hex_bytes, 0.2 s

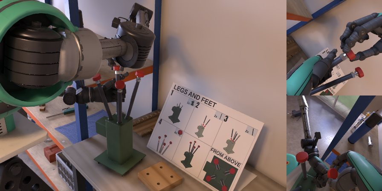R -88 507 1143, 1 98 -21, -74 15 66, 23, tips 14 28 124, 23 65 124, 6 66 124, -10 40 63, -21 39 57. L -43 580 1096, 87 -16 -47, -49 -18 -85, 0, tips 62 -99 78, 23 -43 56, 5 -44 53, -13 -43 52, -28 -40 58. Base. Camera 897, 1 48 88, 100 -1 0

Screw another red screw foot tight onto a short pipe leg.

8048098017FA801BACEB57FE7A883B80781A80E8018118138018007DC80480D7F1800800800800800800FFF800800800800800800800800800800800800800800800800800800
